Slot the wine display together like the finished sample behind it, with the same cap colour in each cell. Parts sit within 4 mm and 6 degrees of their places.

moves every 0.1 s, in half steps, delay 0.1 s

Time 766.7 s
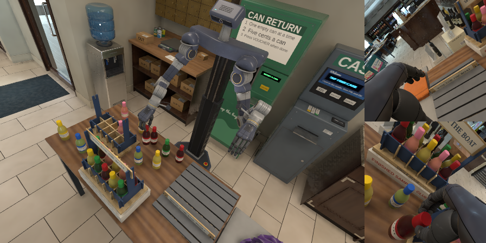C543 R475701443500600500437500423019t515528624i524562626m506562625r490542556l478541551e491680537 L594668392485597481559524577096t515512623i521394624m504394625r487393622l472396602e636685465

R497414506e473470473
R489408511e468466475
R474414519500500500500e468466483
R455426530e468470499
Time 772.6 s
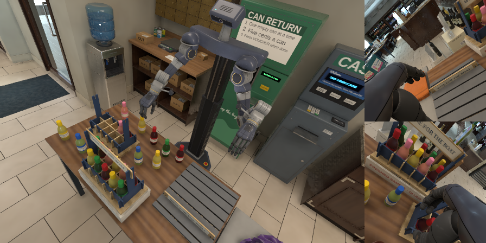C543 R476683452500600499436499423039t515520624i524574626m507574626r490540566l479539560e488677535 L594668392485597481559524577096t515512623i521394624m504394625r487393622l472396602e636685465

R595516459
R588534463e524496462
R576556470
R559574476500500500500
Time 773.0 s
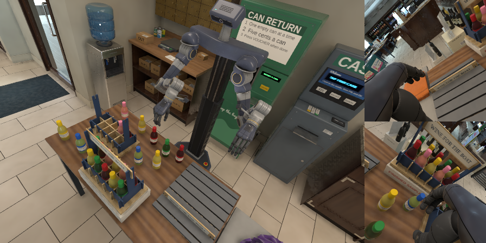C543 R500687441500600499437499423039t515520624i524574626m507574626r490540566l479539560e493676525 L594668392485597481559524577096t515512623i521394624m504394625r487393622l472396602e636685465

R540586486
R521586494
R508568501
R502546504
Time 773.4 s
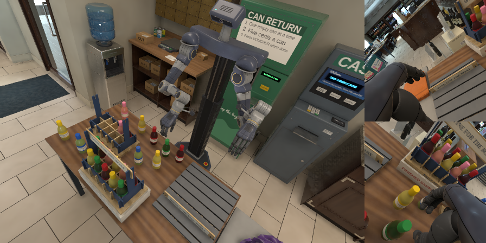C543 R510705437500600500437500423039t515520624i524574626m507574626r490540566l479539560e499680527 L594668392485597481559524577096t515512623i521394624m504394625r487393622l472396602e636685465

R500522502500500500500
R500506502
hold
hold
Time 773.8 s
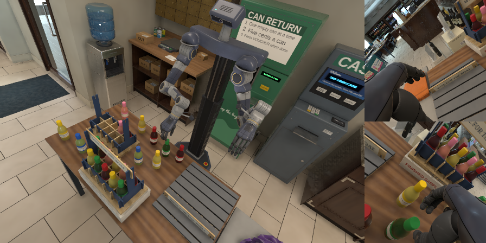C543 R510711437500600500437500423039t515520624i524574626m507574626r490540566l479539560e501682529 L594668392485597481559524577096t515512623i521394624m504394625r487393622l472396602e636685465

hold
hold
R500498504
R498496504
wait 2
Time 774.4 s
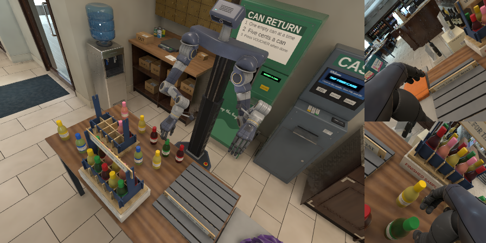C543 R510711437500600500437500423039t515520624i524574626m507574626r490540566l479539560e501682529 L594668392485597481559524577096t515512623i521394624m504394625r487393622l472396602e636685465

hold
R502512502
R502528502e500502504
R502538502
R502538502
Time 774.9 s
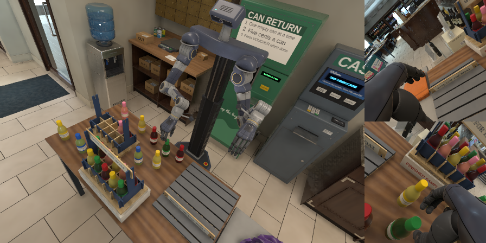C543 R510714436500600500437500423039t515520624i524574626m507574626r490540566l479539560e501682530 L594668392485597481559524577096t515512623i521394624m504394625r487393622l472396602e636685465

R502534504
R500526504
R500514504
R500504504
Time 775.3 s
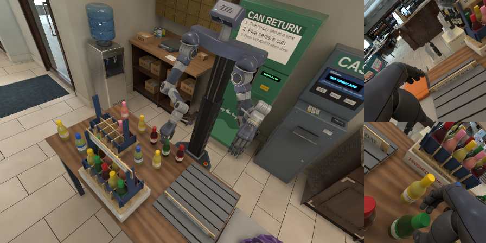C543 R510722436500600500437500423039t515520624i524574626m507574626r490540566l479539560e502684531 L594668392485597481559524577096t515512623i521394624m504394625r487393622l472396602e636685465

hold
hold
R500498502t500505500i500494500m500494500
hold
Ri500494500m500494500
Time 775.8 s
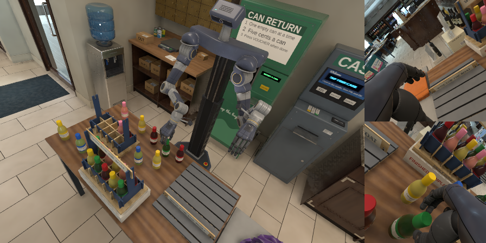C543 R510722436500600500437500423037t515520624i524573626m507573626r490540566l479539560e503684532 L594668392485597481559524577096t515512623i521394624m504394625r487393622l472396602e636685465

Rt500504500i500494500m500494500
Ri500494500m500494500
Rt500504500i500494500m500494500
Rt499504500i500494500m500499500
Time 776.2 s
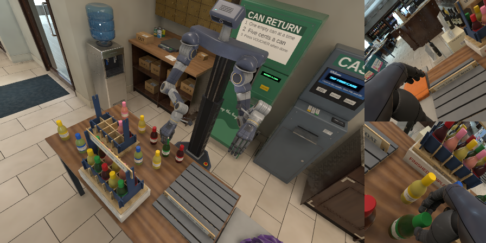C543 R510722436500600500437500423024t516526624i524565626m507565626r490540566l479539560e503684532 L594668392485597481559524577096t515512623i521394624m504394625r487393622l472396602e636685465

Rt500501500i500498500m500498499
Rt500509498i499496499m499495498r500500499l500500499
Rt501516495i498492497m499491496r500500497l501500497
hold
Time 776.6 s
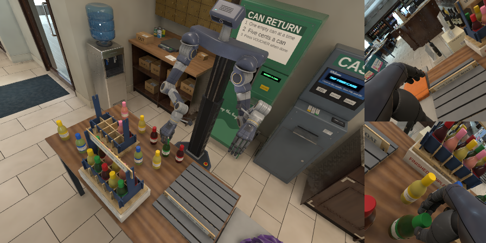C543 R510722436500600500437500423021t515526625i524562626m506563626r490540565l478539559e503684532 L594668392485597481559524577096t515512623i521394624m504394625r487393622l472396602e636685465

Rt502516496i499491497m500491497r500500497
Rr500500497l501501497
hold
R500496504t501516496r500500497
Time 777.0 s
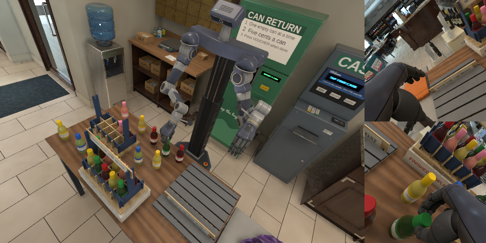C543 R510722436500600500437500423019t516527624i524561626m506562626r490540561l479539555e503684532 L594668392485597481559524577096t515512623i521394624m504394625r487393622l472396602e636685465

R500490502r500500497l500500498
R500478502
R500462502t501518495i498491497m500490496r500501498l500500498
R500448504t501519495i498490497l500501498
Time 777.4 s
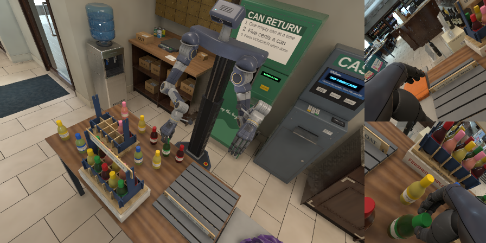C543 R510719436500600500437500423019t516527624i524561626m506562626r491540558l479540553e502683531 L594668392485597481559524577096t515512623i521394624m504394625r487393622l472396602e636685465

R500436504t502521493i498489496m499489495r499501499
R500440504t502522493m499488495r499501499
R500454502l500501499e486484482
R500470502r500501499e487488487
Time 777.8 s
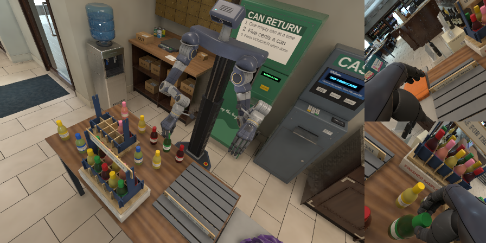C543 R510707436500600500437500423019t516527624i524561625m506562626r490541557l479541551e501681528 L594668392485597481559524577096t515512623i521394624m504394625r487393622l472396602e636685465

hold
hold
hold
R500476504
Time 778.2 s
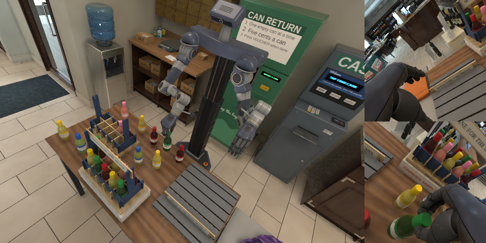C543 R510705436500600500437500423019t516527624i524561625m506562626r490542556l478541551e499680526 L594668392485597481559524577096t515512623i521394624m504394625r487393622l472396602e636685465

R500452504
R498428502
R500410502
R500398504e481456454
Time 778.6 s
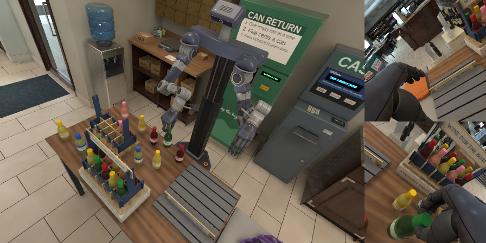C543 R510693436500600500437500423019t516527624i524561625m506562626r490542556l478541551e498677523 L594668392485597481559524577096t515512623i521394624m504394625r487393622l472396602e636685465

R500392504e481448450
R500390504e485444448
R500392504e487440448
R500392504e489436449
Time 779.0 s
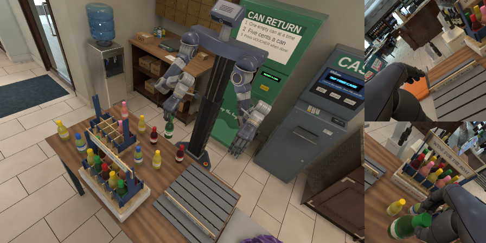C543 R510669436500600500437500423019t516527624i524561625m506562626r490542556l478541551e494667512 L594668392485597481559524577096t515512623i521394624m504394625r487393622l472396602e636685465

R496394504
R473406505e479436470
R449424509e454436495
R418456512e446460521
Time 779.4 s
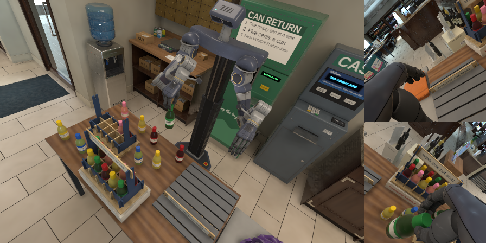C543 R506648437500600500437500423019t516527624i525561625m506562626r490542556l478541551e491652503 L595668392485597481559524577096t515512623i521394624m504394625r487393622l472396602e636685465

R398484512e452488535
R392498513e460500540
R394498513500500500500e464500539
R396500513e466498537
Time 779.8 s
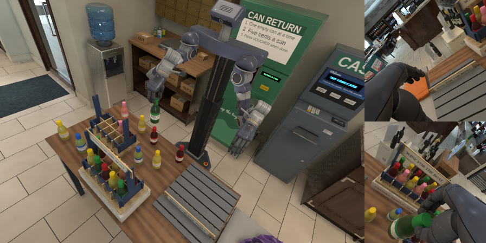C543 R484645439500600500437500423019t516527624i524561625m506562626r490542556l478541551e480647509 L594668392485597481559524577096t515512623i521394624m504394625r487393622l472396602e636685465

R396498513500500502500
R396496513
R396498513
R394498513500502502500
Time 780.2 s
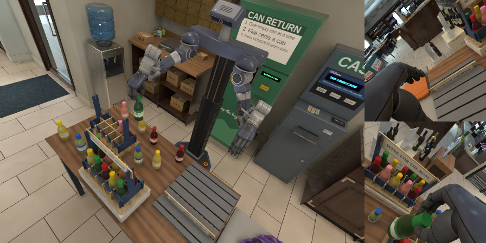C543 R461645441500600501437500422019t516527624i524561625m506562626r490542556l478541551e473647517 L594668392485597481559524577096t515512623i521394624m504394625r487393622l472396602e636685465

R394498513
R396502511500500502500
R404514512
R435548509e494512521
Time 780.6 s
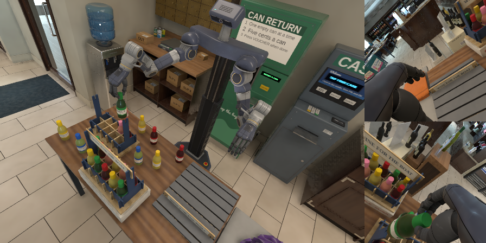C543 R437646443499600502437501423019t516527624i524561625m506562626r490542556l478541551e469643521 L594668392485597481559524577096t515512623i521394624m504394625r487393622l472396602e636685465

R467580505e504538522
R490594503e514554522
R502590502e516552518
R506568503
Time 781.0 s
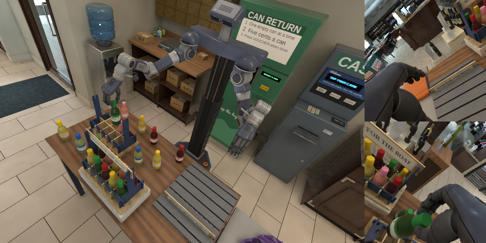C543 R430664443499600502437500423019t516527624i524561625m506562626r490542556l478541551e469650526 L594668392485597481559524577096t515512623i521394624m504394625r487393622l472396602e636685465

R504544502
R502520502
hold
hold
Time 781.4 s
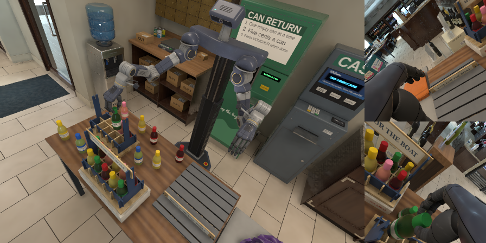C543 R430673443498600501436500423019t516527624i524561625m506562626r490542556l478541551e472656529 L594668392485597481559524577096t515512623i521394624m504394625r487393622l472396602e636685465

hold
hold
hold
R504496502
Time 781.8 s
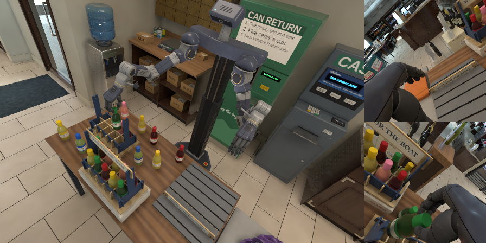C543 R430672443498600501436500423019t516527624i525561625m506562626r490542556l478541551e472656529 L594668392485597481559524577096t515512623i521394624m504394625r487393622l472396602e636685465

hold
R502498502
hold
hold
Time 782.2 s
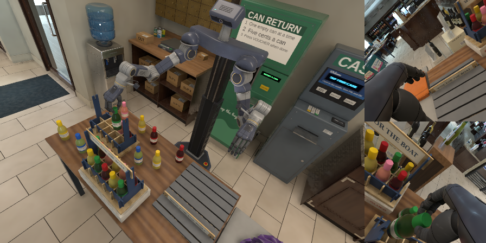C543 R430672443498600501436500423019t516527624i525561625m506562626r490542556l478541551e472656529 L594668392485597481559524577096t515512623i521394624m504394625r487393622l472396602e636685465

R504514500
R506536499
R508558499
R508568497
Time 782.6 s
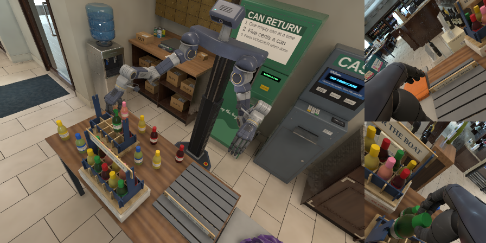C543 R431678442498600501436500423019t516527624i524561625m506562626r490542556l478541551e473658529 L594668392485597481559524577096t515512623i521394624m504394625r487393622l472396602e636685465

R508568497
R506560497t502523493i497488496m499489495r500501499
R508550499
R506542501
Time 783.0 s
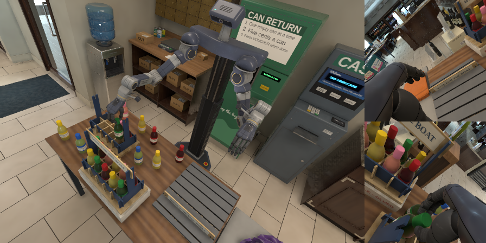C543 R432693441499600502436500423019t516527624i524561625m506562626r490543556l478541551e477664531 L594668392485597481559524577096t515512623i521394624m504394625r487393622l472396602e636685465

R504534500
R502532502
R502538502e504506504
R502546502
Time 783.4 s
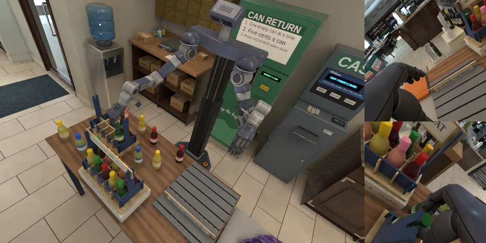C543 R433702441498600501437500423019t516528624i524561626m506562626r490543556l478541551e479668531 L594668392485597481559524577096t515512623i521394624m504394625r487393622l472396602e636685465

R502554504
R502556502
R502546502500500502500
R500532504
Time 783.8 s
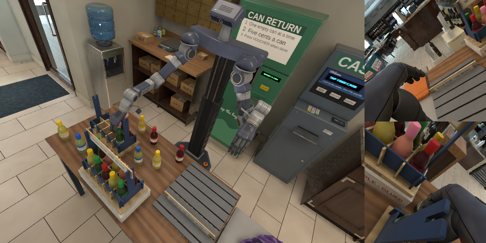C543 R433714441499600502437500423019t516528624i524561626m506562626r490543556l478541551e481670532 L594668392485597481559524577096t515512623i521394624m504394625r487393622l472396602e636685465

R500514504
R502502502
Rt501522493
hold
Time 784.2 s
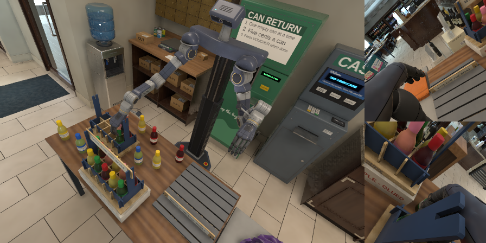C543 R433717441498600501437500423019t516528624i524561626m506562626r490543556l478541551e483671532 L594668392485597481559524577096t515512623i521394624m504394625r487393622l472396602e636685465

Rt500517495i498491497m500492497
Rt500506499i499497499m500497499
Rt500499500i500501500m500501500
Rt500498500i500502500m500502500
R502498504t501497500i500503500m500503500
R502482504t500496500i500504500m500504500
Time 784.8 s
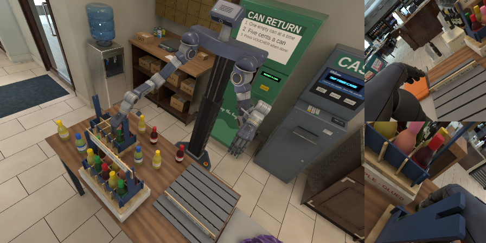C543 R433717441498600501436500423023t515525625i523563626m506564626r490543556l478541551e483671532 L594668392485597481559524577096t515512623i521394624m504394625r487393622l472396602e636685465

R498460504t500492500i500511500m500512500r500498504l500500503
R489434509t500495500m500509499r500499503l500499503
R482414516t500498500i500506500r500498507l501498506
R486402515r500499504l500499503e470468499
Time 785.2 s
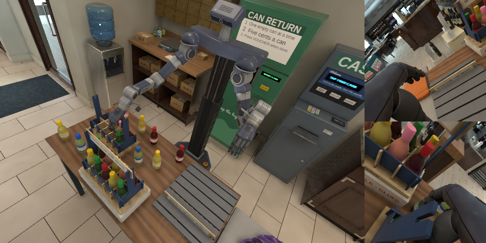C543 R431707442498600501436499423040t515519625i523573626m506574626r490542559l478541553e481670533 L594668392485597481559524577096t515512623i521394624m504394625r487393622l472396602e636685465

R495398508m501500500
R504398500r500500502l500500502
R519402490500500498500
R545422474r500500502
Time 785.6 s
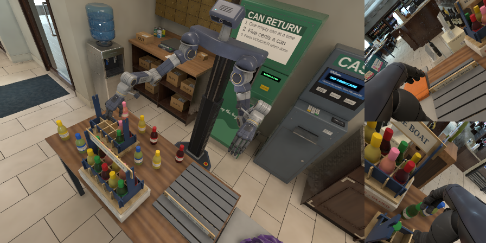C543 R431685443498600501436499423039t515520625i523574626m506574625r490540563l478540557e475663531 L594668392485597481559524577096t515512623i521394624m504394625r487393622l472396602e636685465

R568448461r500500502l500500502
R583474452r500500502
R590492449e518492462
R590500449l501499501
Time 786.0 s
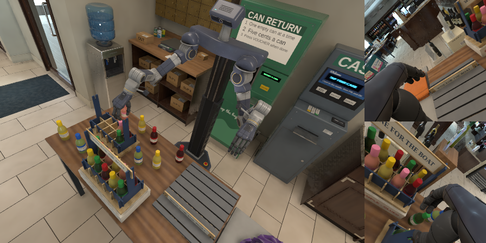C543 R444675435498600501436500423039t515520625i523574626m507574625r490540565l478540559e476658524 L594668392485597481559524577096t515512623i521394624m504394625r487393622l472396602e636685465

R587498451
R589498451
R589498451498500498500
R591498453
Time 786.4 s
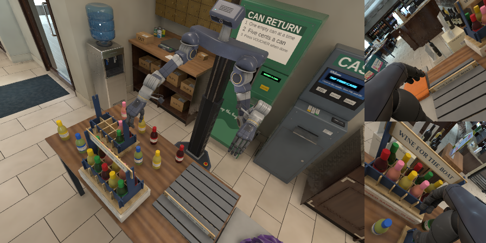C543 R466675421498600501436500423039t515520625i523574626m507574625r490540566l479539560e482657514 L594668392485597481559524577096t515512623i521394624m504394625r487393622l472396602e636685465

R593500457e535484457
R596502470e534488465
R594508482
R575538492498498498500
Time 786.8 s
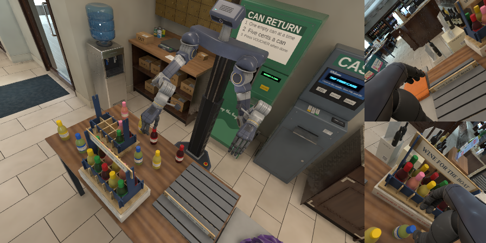C543 R488675412499600501436500423039t515520625i523574626m507574625r490540566l479539560e490654505 L594668392485597481559524577096t515512623i521394624m504394625r487393622l472396602e636685465

R548570499
R522592502
R506600505
R500596504
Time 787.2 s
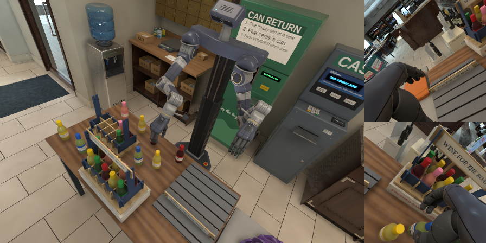C543 R497692411500600501437500423039t515520625i523574626m507574625r490540566l479539560e496661506 L594668392485597481559524577096t515512623i521394624m504394625r487393622l472396602e636685465

R500586504
R500566504e505516511
R502544504e501508506
R500520504
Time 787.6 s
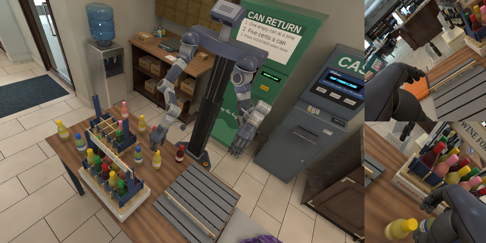C543 R497709412500600501437500422039t515520625i523574626m507574625r490540566l479539560e498667509 L594668392485597481559524577096t515512623i521394624m504394625r487393622l472396602e636685465

hold
hold
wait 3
R498498502
hold
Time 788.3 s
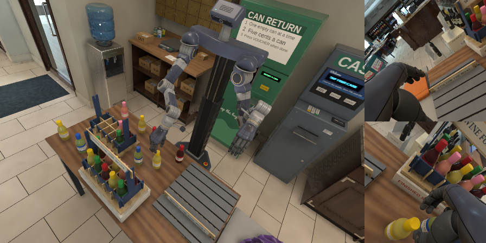C543 R497711412500600500437500422039t515520625i523574626m507574625r490540566l479539560e499668510 L594668392485597481559524577096t515512623i521394624m504394625r487393622l472396602e636685465

hold
hold
R501512506
R501526506498502500500
R502536504
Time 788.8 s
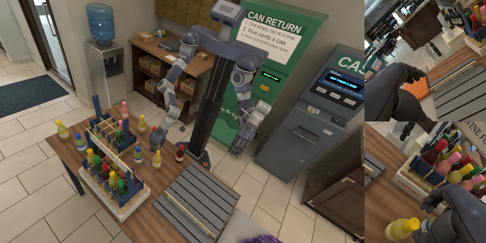C543 R497712412500600500437500422039t515520625i523574626m507574625r490540566l479539560e499668510 L594668392485597481559524577096t515512623i521394624m504394625r487393622l472396602e636685465

R500538504
R500534504
R500526504
R500512502
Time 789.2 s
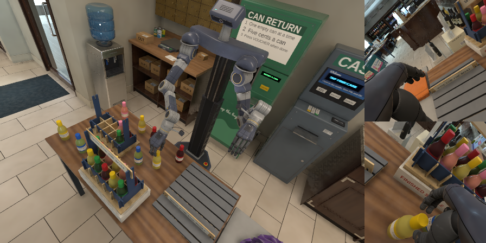C543 R497720412500600500436500423039t515520625i523574626m507574625r490540566l479539560e500670511 L594668392485597481559524577096t515512623i521394624m504394625r487393622l472396602e636685465

hold
R500498504
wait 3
Rt500506500i500494500m500495500
hold
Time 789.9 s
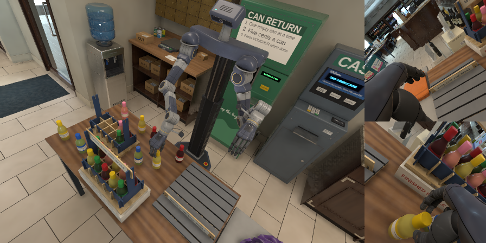C543 R497722412500600500436500423039t515520625i523574626m507574625r490540566l479539560e501670511 L594668392485597481559524577096t515512623i521394624m504394625r487393622l472396602e636685465

Ri500493500m500495500
Rt499505500i500493500m500495500
Rt499504500i500493500m500495500
Rt500505500i500493500m500495500
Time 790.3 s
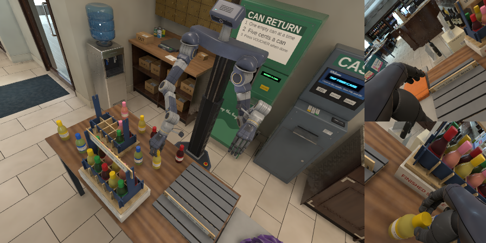C543 R497722412500600500436500423028t516525625i523567626m507569625r490540566l479539560e501670511 L594668392485597481559524577096t515512623i521394624m504394625r487393622l472396602e636685465

Rt500500499i500498499m500495500
Rm500495500
Rt500506498i499494498m500499499
Rt501515497i499491498m500497498r500500498l500501498
